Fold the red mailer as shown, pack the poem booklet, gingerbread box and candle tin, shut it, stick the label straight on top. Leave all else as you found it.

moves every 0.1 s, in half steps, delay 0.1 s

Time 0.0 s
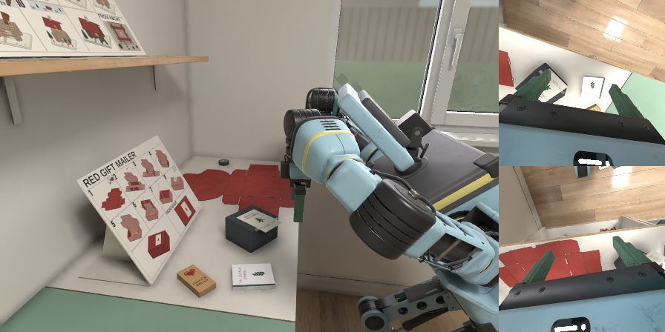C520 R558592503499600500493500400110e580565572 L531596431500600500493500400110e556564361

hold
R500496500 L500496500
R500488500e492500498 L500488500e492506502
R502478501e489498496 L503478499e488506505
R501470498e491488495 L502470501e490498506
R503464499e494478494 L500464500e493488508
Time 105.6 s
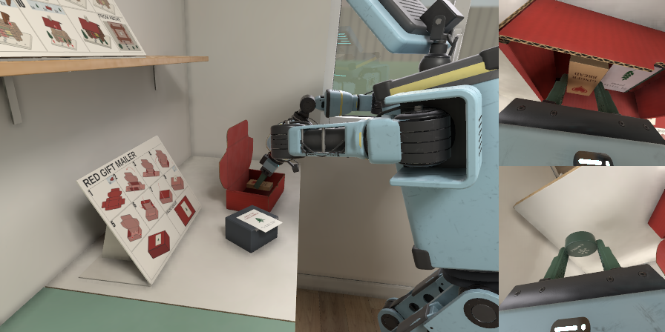C520 R541603607462591514466500406054e638550580 L510629543453587517466500406049e527561459

L501512498
hold
L500500500
hold
hold
R480502458 L499456502500510500503
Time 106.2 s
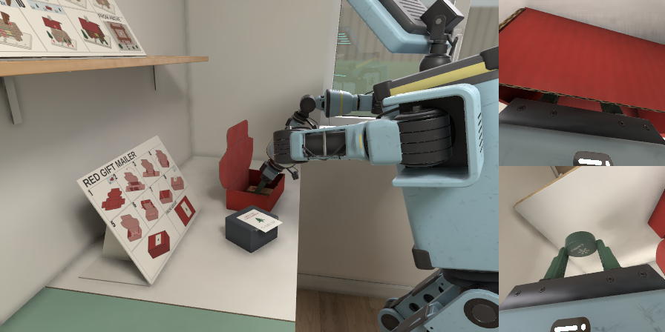C520 R541603607462591514466500406054e638550580 L511634542453587517466500406060e529564460

R460506417501500503500 L498412499498520499506
R451506398502500504500 L493392489498522499500
R452508399501500503500e464502486 L486402476498522499503
R453508401500500504500e459500483 L475418455498522499500
R453506401e455502481 L464438435499522497503
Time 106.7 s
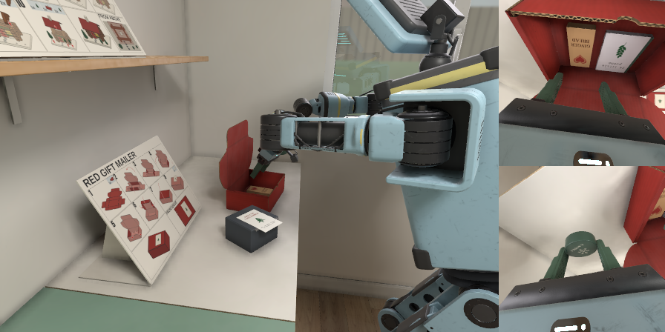C520 R531605586460590515466500406054e632551578 L509612539457587524450500413069e519552453

R451508400501500503500e451506476 L455462418499522497500
R451508400501500503500e447508472 L455476409499524497504
R450504402501500505500e445506468 L468470408498524499500
R453508401e443508462 L480464410498522499503
R455508402501500503500e441508459 L477464415498522499500
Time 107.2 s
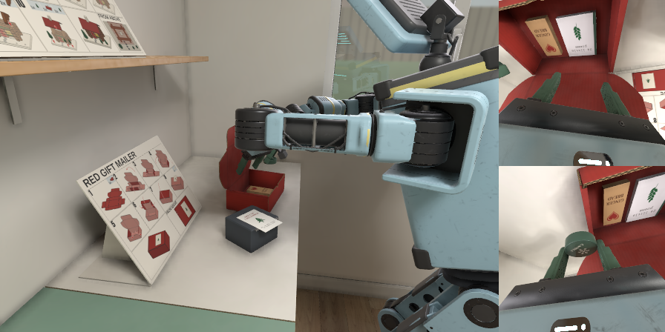C520 R517607559456589516466500406054e618552571 L499602517464587532433500426079e504544426

R452506403501500503500e439506453 L465474417499522497503
R452508403502500504500e441508447 L447494421498522496500
R450504402e442508441 L436504431498520499500
R452506403501500503500e442508436 L455508458498512499500
R456508408500500504500e448508438 L484506484
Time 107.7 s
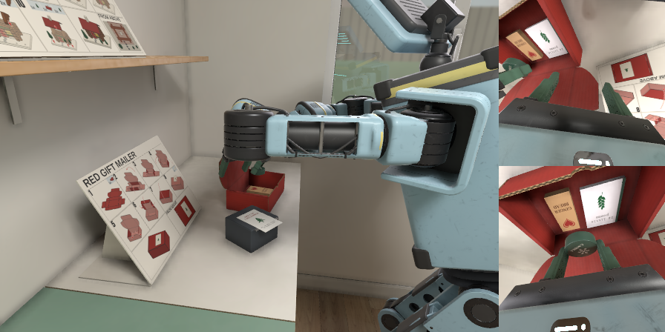C520 R504609533455588517466500406054e602554558 L486598497471588538420500440082e500541400

R473502443
L502498501500500500500
hold
hold
R500500500
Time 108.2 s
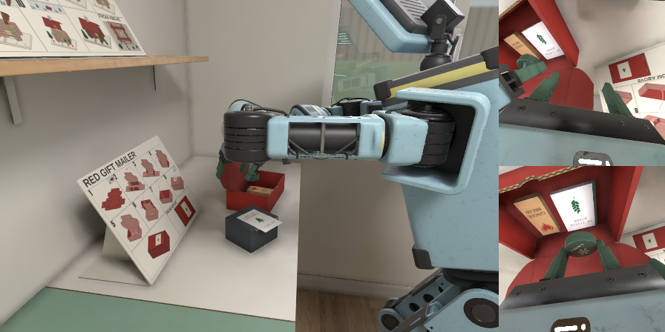C520 R500610523453587517466500406054e594555549 L486598496472588538419500441082e500541398

hold
hold
R504536500500498500500
R510572499
R514592499500498500500
R512582500502498501500e507538492
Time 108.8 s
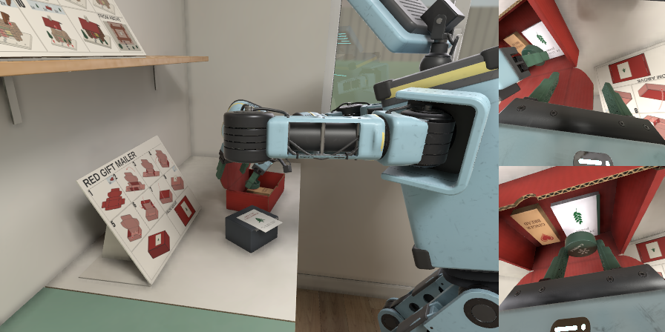C520 R501620523453587516467500406054e595560549 L486598496472588538419500441082e500541398

R510560499
R504532498500500500511
R503514499
hold
hold
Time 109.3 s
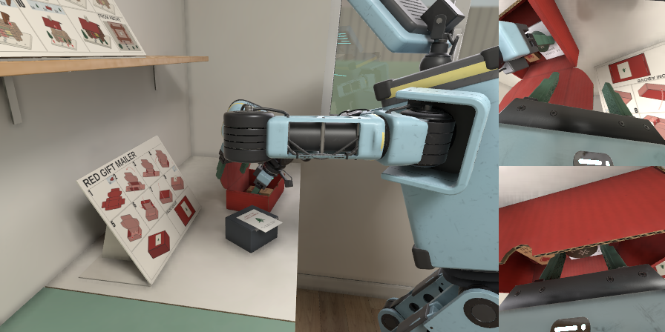C520 R502631523453587517467500406065e596566547 L486598496472588538419500441082e500541398

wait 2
R500454500500488500503
R500410504501478498506
R507390520501474498500e517436547
R515404534499474497503e528442551
R527430562499474497500e545460558
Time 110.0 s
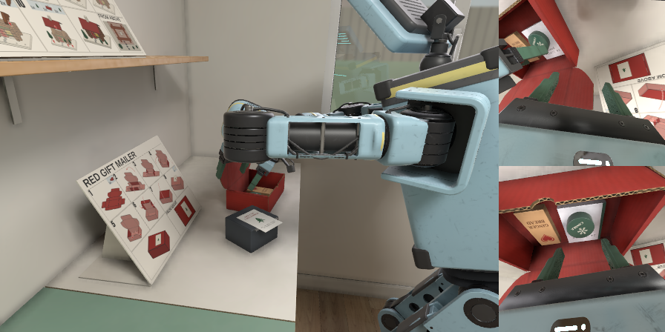C520 R503616524452587511479501402071e598558553 L486598496472588538419500441082e500541398

R536458586499472497503e559476562
R540476599499474497500e565486559
R534474601498474499503e561488549
R525466600500474500500
R514462600501474498503
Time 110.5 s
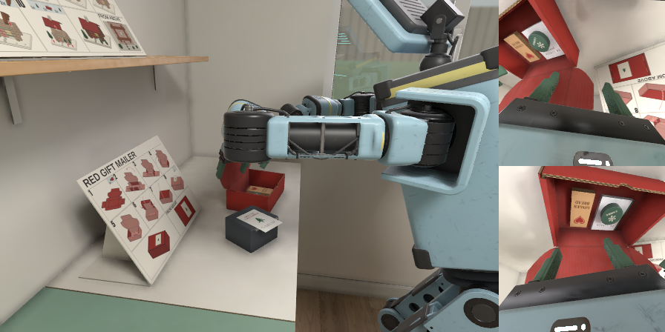C520 R512603546452588498504500400080e613551568 L486598496472588538419500441082e500541398

R494472598501474498500
R478488594501476498500
R481498561501484498500
R491498523
L500500500
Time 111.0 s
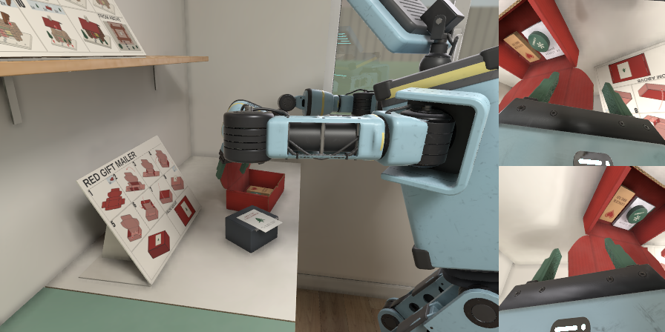C520 R511597570455588488525500403083e614550569 L486598496472588538419500441082e500541398

hold
R500502500500500500500
hold
hold
hold
